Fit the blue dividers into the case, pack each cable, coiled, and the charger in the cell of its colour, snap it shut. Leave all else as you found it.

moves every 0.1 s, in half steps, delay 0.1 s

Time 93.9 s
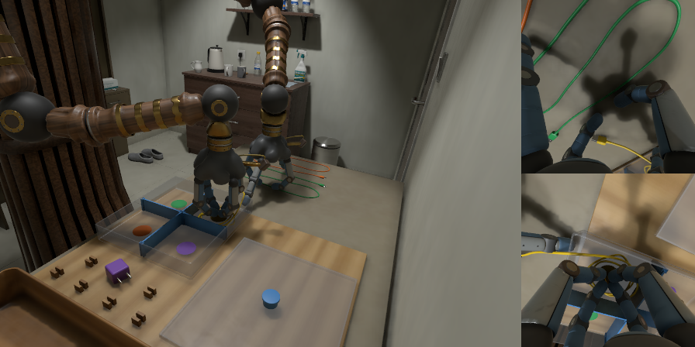C526 R483607418500600500431500428013t500481674i514500672m500514672r486500672e379552412 L515616467500600500590500457034t500527662i646500657m500473663r354500657e506482549

R496452500500470500500t500492505i511500507m500511507r489500507
R498456500500476500500t500499500i502500501m500501501r498500501
R498464500500480502500t500508496i489500495m500488495r511500495
R498478498500488502500t500501500i499500500m500499500r501500500e514494484
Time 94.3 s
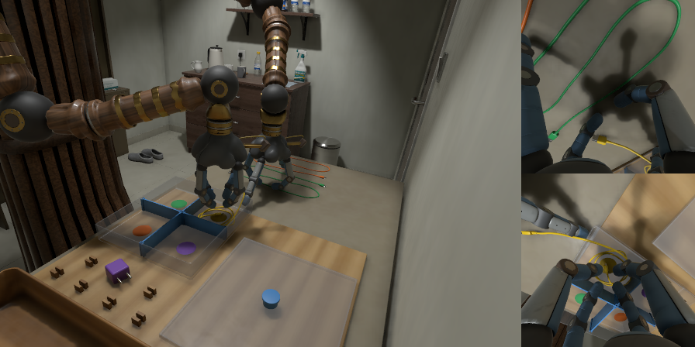C526 R483598418500600500446500416027t500475677i523500677m500522677r477500677e381551411 L515616467500600500590500457034t500527662i646500657m500473663r354500657e505482549

R498490498t500506498i492500496m500491496r509500496
Rt500510495i486500492m500485492r515500492
Rt500498501i503500502m500503502r497500502
R496500500500498500500i509500505m500511505r490500505
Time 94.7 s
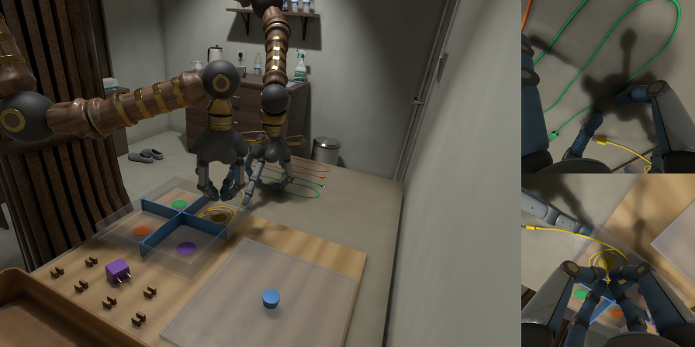C526 R483596418499600500447500415009t500483674i513500672m500512673r487499673e382551410 L515616467500600500590500457034t500527662i646500657m500473663r354500657e506482549

R496500500500466500500t500492505m500513506
R496502500500424500500i506500503
R496504500502404500500
R496504500502400500500e503494476
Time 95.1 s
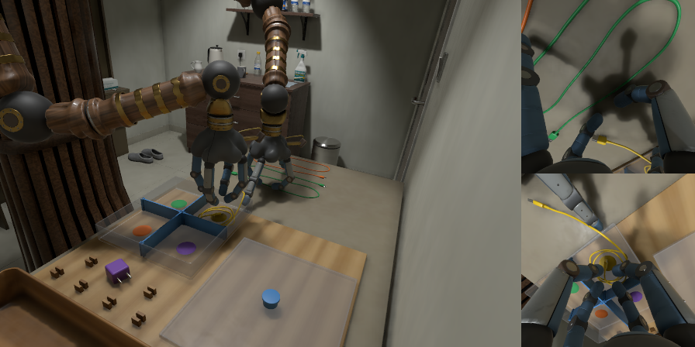C526 R482597418499600500491500400030t500475679i524500679m500524679r476499678e382550408 L515616467500600500590500457034t500527662i646500657m500473663r354500657e506482549

R496502498500400498500
R496502498500400500500
R496502500500400500500e507492471
R496502500502398500500
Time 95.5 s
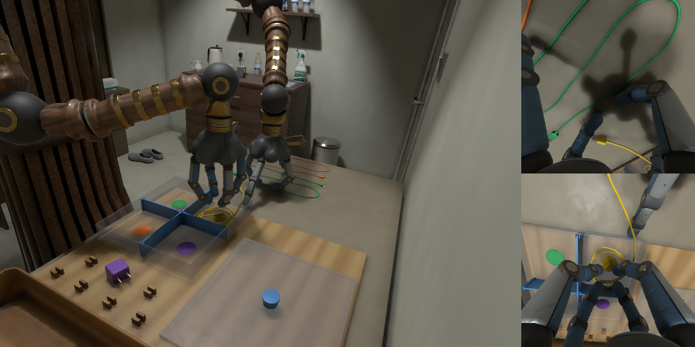C526 R482598418500600499563499422030t500475679i525500679m500525679r475499678e381549403 L515616467500600500590500457034t500527662i646500657m500473663r354500657e506482549

R496502498502398500500
R496502498500396500500
R494502499500396500500e507486459
R494502499500396500500
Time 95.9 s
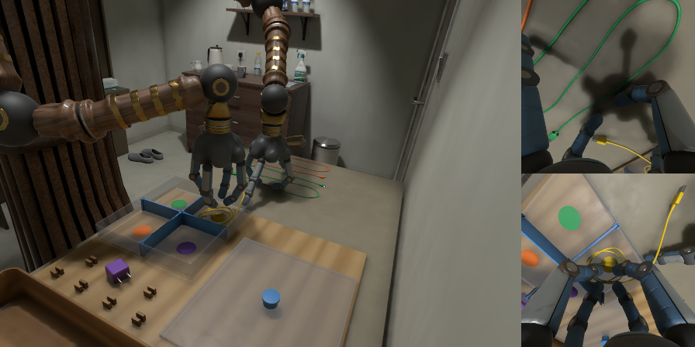C526 R482599418500600499598500480030t500475679i525500679m500525679r475499678e381548399 L515616467500600500590500457034t500527662i646500657m500473663r354500657e506482550

R496502498500394500500
R496502500502394500500e514476449
R496502500502394500500
R496502498500394500500
